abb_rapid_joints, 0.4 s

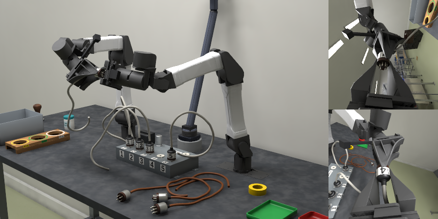R joints 9 2 85 44 30 106, 401 -76 369, 23 91 -33, 83 -1 56, 31. L joints 28 8 98 -25 43 76, 400 -57 369, 25 -96 11, 36 -1 -93, 31. Camera 1538 1267 692, -71 -65 -25, -67 74 -2
T_ROB_R: MoveAbsJ [8.9,2.1,85.2,44.1,29.8,106.2], vmax, fine, tool0;
T_ROB_R: g_MoveTo 30.7;
T_ROB_L: MoveAbsJ [28.2,8.3,98.1,-25.2,42.9,76.3], vmax, fine, tool0;
T_ROB_L: g_MoveTo 30.6;

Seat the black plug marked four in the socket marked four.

T_ROB_R: g_MoveTo 20.7;
T_ROB_L: g_MoveTo 20.6;
